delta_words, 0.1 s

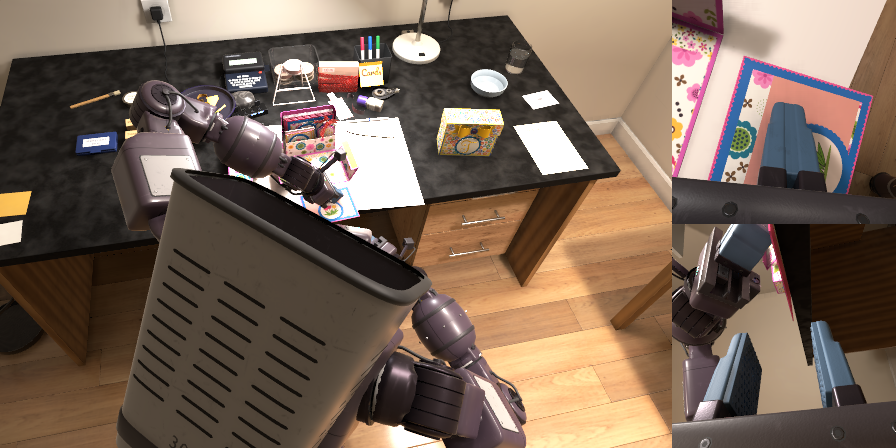R 100 1090 763, -74 0 67, 0 100 0, 40. L 41 1070 896, 58 78 25, 41 -1 -91, 0. Camera 1843, 3 80 60, 100 -4 0

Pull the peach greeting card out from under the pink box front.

R right 0 L up 6 away 1 tipaway 0
